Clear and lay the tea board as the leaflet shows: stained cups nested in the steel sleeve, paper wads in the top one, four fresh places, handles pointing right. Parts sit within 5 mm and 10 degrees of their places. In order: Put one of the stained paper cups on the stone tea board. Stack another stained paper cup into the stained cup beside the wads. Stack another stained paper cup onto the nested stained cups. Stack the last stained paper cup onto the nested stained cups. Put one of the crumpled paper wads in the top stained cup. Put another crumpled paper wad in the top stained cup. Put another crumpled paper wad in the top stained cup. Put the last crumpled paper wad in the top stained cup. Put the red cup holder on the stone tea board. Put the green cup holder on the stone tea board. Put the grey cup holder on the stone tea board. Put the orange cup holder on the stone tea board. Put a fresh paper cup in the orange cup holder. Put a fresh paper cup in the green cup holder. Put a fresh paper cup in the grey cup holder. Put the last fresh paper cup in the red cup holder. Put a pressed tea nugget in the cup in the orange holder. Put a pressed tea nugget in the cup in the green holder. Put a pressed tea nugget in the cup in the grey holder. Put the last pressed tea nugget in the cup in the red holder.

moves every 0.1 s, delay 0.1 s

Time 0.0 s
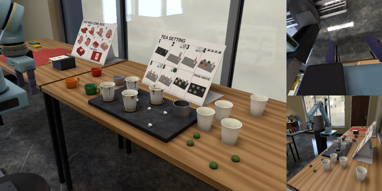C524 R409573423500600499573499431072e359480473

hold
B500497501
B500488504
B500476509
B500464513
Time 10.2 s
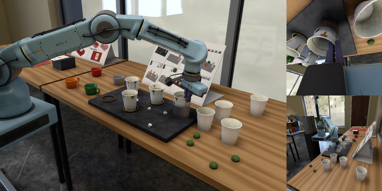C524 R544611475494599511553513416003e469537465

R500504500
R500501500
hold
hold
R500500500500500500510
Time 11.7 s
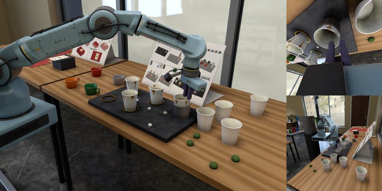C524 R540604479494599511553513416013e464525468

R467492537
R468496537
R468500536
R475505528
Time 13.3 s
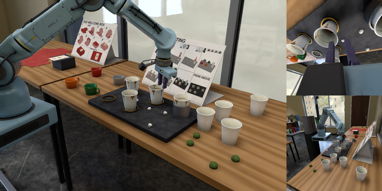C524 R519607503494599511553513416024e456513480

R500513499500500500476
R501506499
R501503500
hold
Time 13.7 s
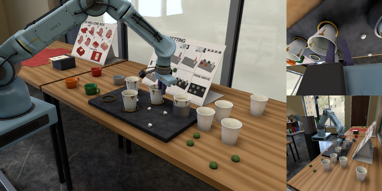C524 R519612503494599511553513416005e457515480

hold
hold
R499489500
R501477498
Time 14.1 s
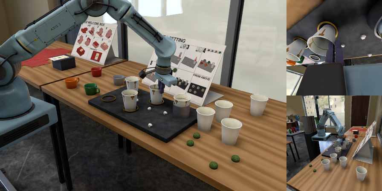C524 R519612503494599511553513416003e457514479

R508468490
R516467481
R522468475500501500500
R525471473
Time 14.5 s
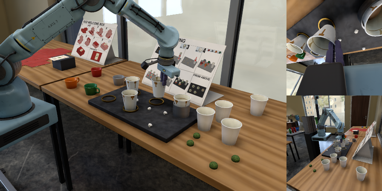C524 R524598497494599511553513416003e456511475

R526475472
R527479469500501500500
R528488468
R528497469500501500500
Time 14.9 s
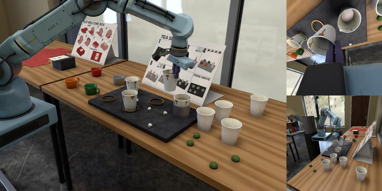C524 R535587484494599511551512415003e461518469

R522506475
R514511485
R507508493
R502503498
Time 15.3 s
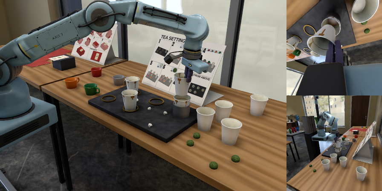C524 R544590475494599511551513415003e466528466

hold
hold
hold
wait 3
R499500501
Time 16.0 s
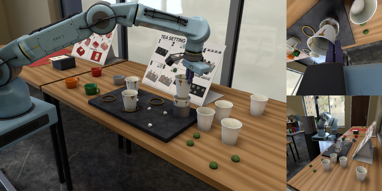C524 R544590475494599511551512415003e466528466

hold
hold
hold
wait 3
R501516499500499500500
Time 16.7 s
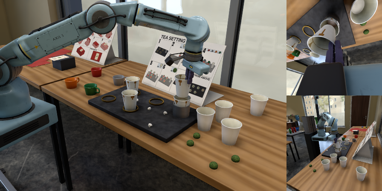C524 R543590475494599511551512415003e466528466

R501531499500497500500
R501534500
R500528500
R501519500
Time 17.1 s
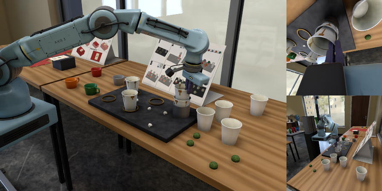C524 R544603475494599511553512416003e468533465

R500512500
R500505500
hold
hold
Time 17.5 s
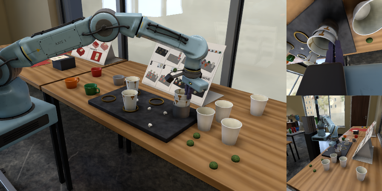C524 R544606475494599511553513416003e468534465

hold
R500500500500500499510
R500500500500500500507
R500500500500500500500
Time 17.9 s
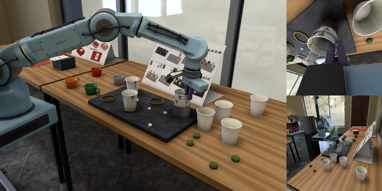C524 R544606475494599511553512416013e468534465

hold
R500499500
hold
hold
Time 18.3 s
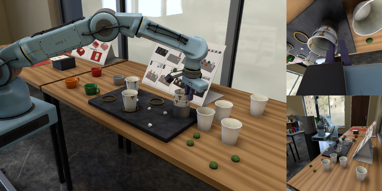C524 R544606475494599511553512416013e468534465

hold
R500487500
R498476501
R485478504
R471488507
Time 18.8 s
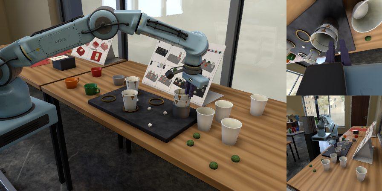C524 R543600475495599511553512416013e466527466

R462491510500500500511
R457494511
R453496511
R452496511
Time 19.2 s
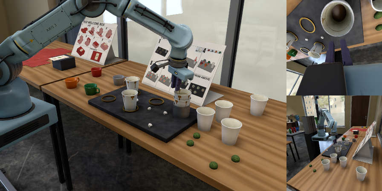C524 R525597479495599511553512416024e454508467

R453498511e474469501
R453501512e475473501
R453506511
R455511511
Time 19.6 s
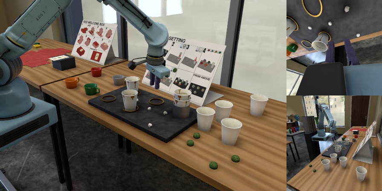C524 R504597485495599511553512416024e442495468

R463514509
R474515507
R485512504
R494506501
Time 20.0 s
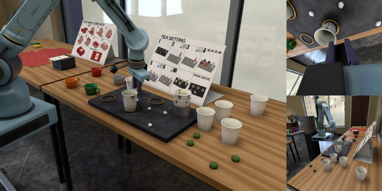C524 R490603488495599511553512416024e439492470

R499501500
hold
hold
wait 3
R500512501
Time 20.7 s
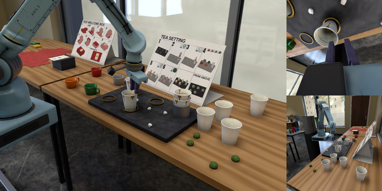C524 R489604488494599511553512416024e439492470

R499523501
R500522500
R500513499500500500476
R500507499
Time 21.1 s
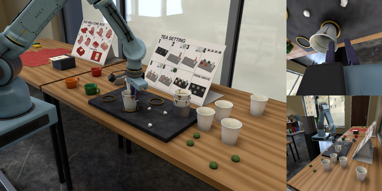C524 R489612488494599511553513416024e444497470

R501503499
hold
R500500500
hold
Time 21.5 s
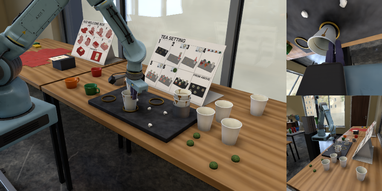C524 R489613488494599511553512416003e444497470

hold
R500486500
R504472499
R517466495500501500500
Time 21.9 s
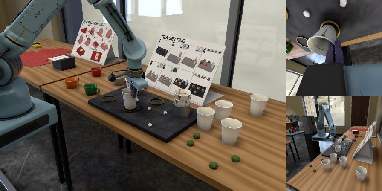C524 R490606488495599511553512416003e441494470

R532468492500502501500
R541471490500502501500
R543473489500502500500
R544474489500503500500
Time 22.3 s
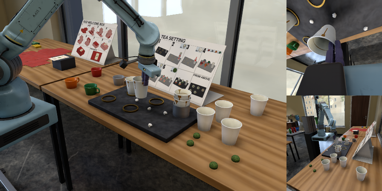C524 R506593484494599511550512415003e443496468

R544475489500503500500
R545478489500502500500
R545481489500502499500
R542488489500502499500
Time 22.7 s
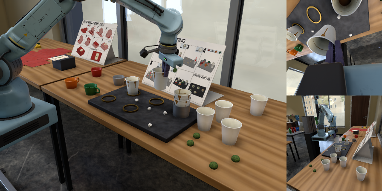C524 R526583479495599511547512413003e452505466

R539495490
R535502491500501500500
R528509494500501500500
R519512496
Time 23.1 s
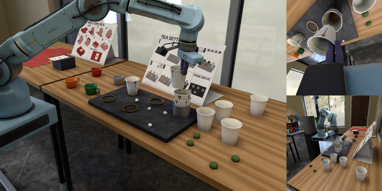C524 R541582475495599511546512412003e463522466

R509508498
hold
hold
hold
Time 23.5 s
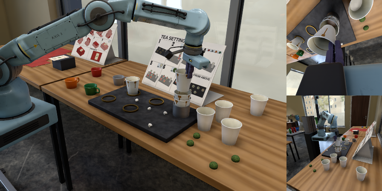C524 R543584474495599511546512412003e465526466

hold
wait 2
R500516500500501500500
R500531499
R501534499501501501500
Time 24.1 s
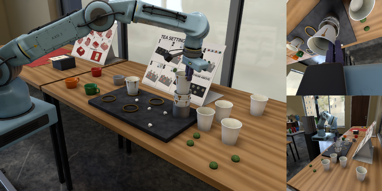C524 R543591474495599511545512411003e465527465

R500528500
R500520500
R500511500
R500505500
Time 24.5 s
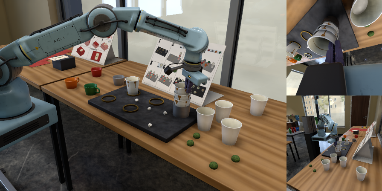C524 R543600474494599512544513411003e467531465

R500502500
hold
hold
R500500500500500500510
R500500500500500500507
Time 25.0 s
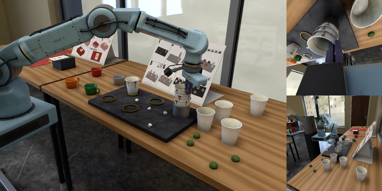C524 R543601474495599512544513411003e467531465

hold
hold
hold
hold
R500487500
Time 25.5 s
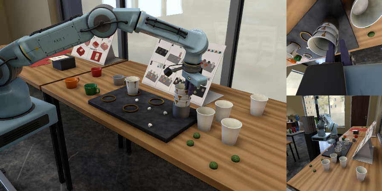C524 R543601474495599512544513411013e467531465

R499474502
R489473511
R478480523500499500511
R470489531
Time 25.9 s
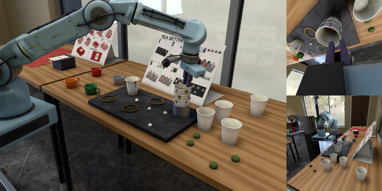C524 R538591479495599512545513412013e462521467

R467498534499500500500
R466503536
R466504537500500500500
R465504536
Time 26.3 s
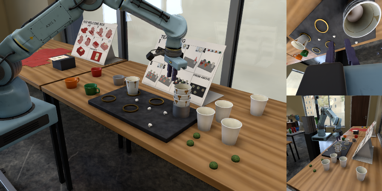C524 R524591495495599512545513411024e453508475

R465504535
R465504536
R466505536
R466507536
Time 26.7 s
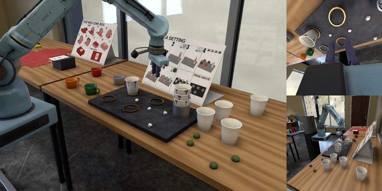C524 R508593511495599512545513411024e445500483

R466510535e487492516
R468514534e489495516
R470517531e492499518
R477518524e495502515
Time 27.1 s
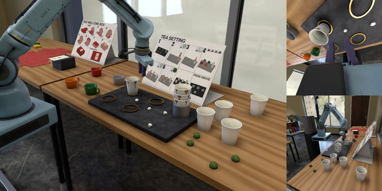C524 R494599526495599512545513411024e440498490

R484516516e499503511
R492510507e500502506
R498503502e500501502
Re500500499
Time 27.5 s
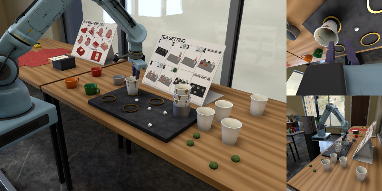C524 R490604530495599512545513411024e440499494

hold
hold
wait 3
R500512501
R500523501
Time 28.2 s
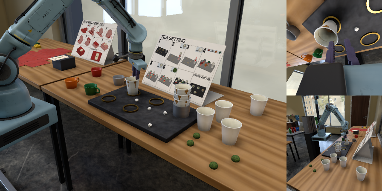C524 R490604530495599512545513411024e441500494

R500522500
R500513499500500499476
R501507499
hold
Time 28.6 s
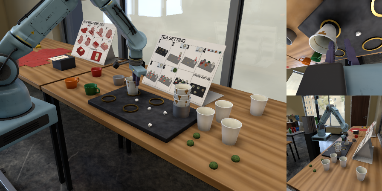C524 R490612530495599512545513411017e443503495

R500501499
hold
hold
hold
